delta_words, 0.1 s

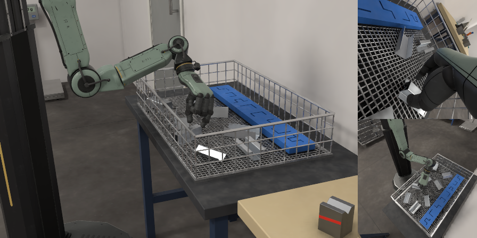R 38 579 1471, -19 97 -18, 68 -1 -73, 26, tips 20 25 148, 20 87 150, 8 52 90, -13 48 80. Base. Camera 644, -1 36 93, 100 4 0

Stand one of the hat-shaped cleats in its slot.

R left 2 down 15 near 2 tipaway 0 close 1t500500500i501500500m500500501r500500499 B500500500
